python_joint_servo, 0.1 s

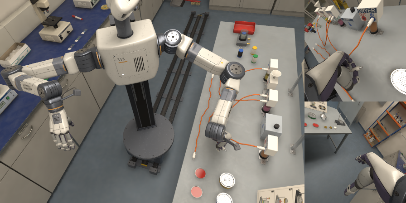R joints 107 88 -89 136 -104 78 -131, 422 -327 1116, 0 0 -100, 100 0 0, 96, tips 15 -12 123, 21 106 124, 4 106 125, -13 107 122, -28 104 102. L joints 65 49 -76 89 -117 106 -20, 538 349 881, 16 -16 -97, 51 -83 22, 1, tips 17 -35 105, 18 -57 107, 7 -45 63, -10 -43 56, -22 -42 51. Torso joints 727. Base. Camera 973 8 1928, -62 5 -78, 20 98 -10
right.servo_j([1.874, 1.542, -1.545, 2.370, -1.808, 1.359, -2.288])
right.gripper.move(0.096)
right.move_thumb(0.015, -0.012, 0.123)
right.move_index(0.021, 0.106, 0.124)
right.move_middle(0.004, 0.106, 0.125)
right.move_ring(-0.013, 0.107, 0.122)
right.move_little(-0.028, 0.104, 0.102)
left.servo_j([1.128, 0.854, -1.323, 1.548, -2.041, 1.856, -0.341])
left.gripper.move(0.001)
left.move_thumb(0.017, -0.035, 0.105)
left.move_index(0.018, -0.057, 0.107)
left.move_middle(0.007, -0.045, 0.063)
left.move_ring(-0.010, -0.043, 0.056)
left.move_little(-0.022, -0.042, 0.051)
torso.move(0.727)
base.move(0.000, 0.000, 0.000)

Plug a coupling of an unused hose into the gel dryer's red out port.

right.servo_j([1.874, 1.541, -1.545, 2.370, -1.806, 1.360, -2.289])
left.servo_j([1.120, 0.906, -1.278, 1.549, -1.959, 1.850, -0.232])
left.gripper.move(0.000)
left.move_thumb(0.019, -0.048, 0.098)
left.move_index(0.022, -0.044, 0.100)
left.move_ring(-0.011, -0.043, 0.056)
left.move_little(-0.022, -0.042, 0.050)
